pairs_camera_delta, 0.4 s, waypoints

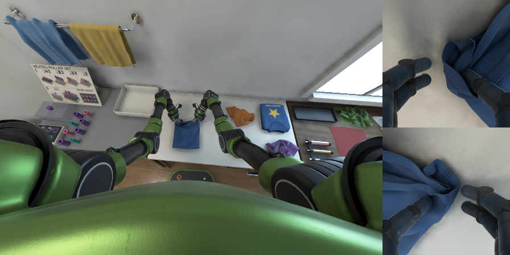R 52 -51 982, -8 46 88, 77 -54 35, 36, tips 0 -27 146, 12 26 147, -12 26 147. L -116 -49 981, 7 47 88, 71 60 -38, 37, tips 0 27 145, 12 -26 146, -12 -26 146. Base. Head 3 66. Camera 1695, 0 -41 -91

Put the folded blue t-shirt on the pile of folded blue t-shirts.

R: position x=+0 y=-11 z=-25 rotation rx=+1.0 ry=+2.9 rz=+2.7 grip=+1 thumb thumb_x=+0 thumb_y=+0 thumb_z=+0 index index_x=+0 index_y=+1 index_z=+0 middle middle_x=+0 middle_y=+0 middle_z=+0 | L: position x=+0 y=-11 z=-25 rotation rx=+1.1 ry=-2.6 rz=-2.7 grip=+1 thumb thumb_x=+0 thumb_y=+0 thumb_z=+0 index index_x=+0 index_y=+0 index_z=+0 middle middle_x=+0 middle_y=+0 middle_z=+0 | base forward=+0 left=+0 turn_left=+0.0
